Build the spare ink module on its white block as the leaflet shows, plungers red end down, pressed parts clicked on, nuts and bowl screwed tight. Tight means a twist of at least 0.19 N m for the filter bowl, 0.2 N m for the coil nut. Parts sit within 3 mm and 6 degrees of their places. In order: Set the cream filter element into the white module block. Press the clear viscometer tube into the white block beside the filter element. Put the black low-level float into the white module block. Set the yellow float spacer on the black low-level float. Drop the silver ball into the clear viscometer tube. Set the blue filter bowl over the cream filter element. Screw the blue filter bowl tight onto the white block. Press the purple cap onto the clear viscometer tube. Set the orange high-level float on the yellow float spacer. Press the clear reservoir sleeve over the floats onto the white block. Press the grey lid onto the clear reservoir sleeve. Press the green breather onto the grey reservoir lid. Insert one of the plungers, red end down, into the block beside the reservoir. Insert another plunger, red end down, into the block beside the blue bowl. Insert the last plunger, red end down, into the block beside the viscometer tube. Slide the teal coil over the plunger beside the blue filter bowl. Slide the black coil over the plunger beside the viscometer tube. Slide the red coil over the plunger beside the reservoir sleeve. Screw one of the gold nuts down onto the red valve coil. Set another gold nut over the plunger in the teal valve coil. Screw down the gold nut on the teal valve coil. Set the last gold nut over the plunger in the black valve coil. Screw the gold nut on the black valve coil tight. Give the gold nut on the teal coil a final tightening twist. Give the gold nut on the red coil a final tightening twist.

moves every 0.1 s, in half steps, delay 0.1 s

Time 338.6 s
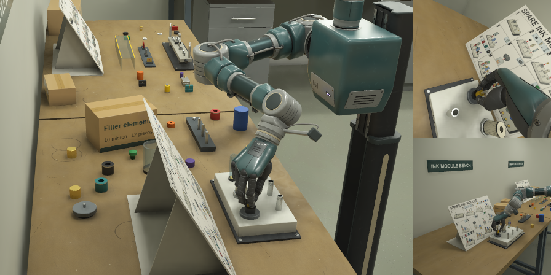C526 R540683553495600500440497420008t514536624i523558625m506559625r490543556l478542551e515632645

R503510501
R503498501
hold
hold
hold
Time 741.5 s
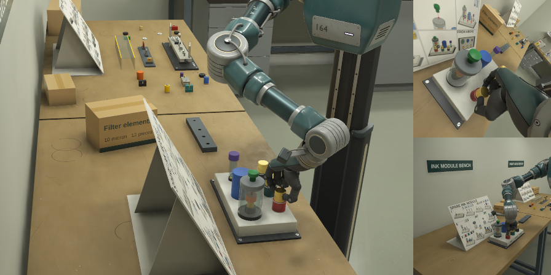C526 R557685559500600499444500583010t517529606i518565608m506543570r490540562l479539557e523611596

R500500500m500500497r500500497l500500498
R500500500500502500500
R501500502500512500500m500500497r500501497l500501498
R501500502500522500500
R501500502500528500500
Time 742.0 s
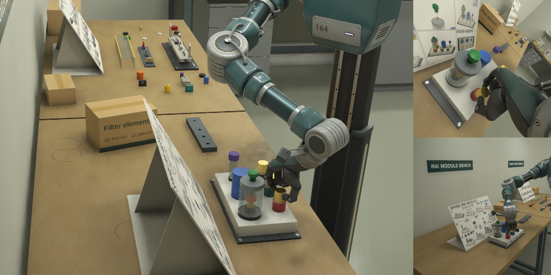C526 R557684559500600499447500585010t516529607i517565608m506543566r491540558l479540553e523611596

R501500502500528500500t505526484m500501498r499501499l500501498
R503500501500530500500
R504500503500530500500
R504500503500530500500t508526484m500501499r500501499
R504500503500528500500
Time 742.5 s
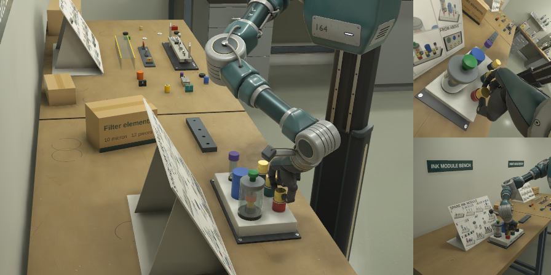C526 R557684559499600500472500596010t512530607i518565608m506544563r490542557l478541551e523614597

R503500501500524500500
R503502501500516500500
R503502501500512500500
R503500501498512501500
R503502501498512501500t510526483r500501500
